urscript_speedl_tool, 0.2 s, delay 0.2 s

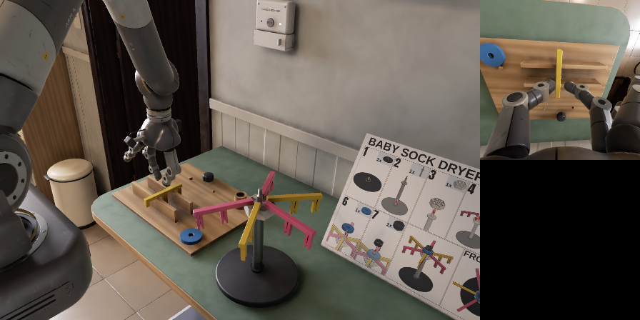R -210 547 952, -5 100 5, -71 -7 70, 15, tips 0 -20 176, 30 125 157, 0 18 178, -30 123 159. Base. Camera 1497, 0 46 89, 100 -1 0

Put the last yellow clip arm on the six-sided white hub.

speedl(in_tool([-0.003, -0.003, 0.070, 0.00, 0.00, 0.00]), a=5)
rq_move(231)
set_thumb([0.000, 0.000, 0.000])
set_index([0.000, 0.000, 0.000])
set_middle([0.000, 0.000, 0.000])
set_ring([0.000, 0.000, 0.000])
set_base([0.000, 0.000, 0.00])
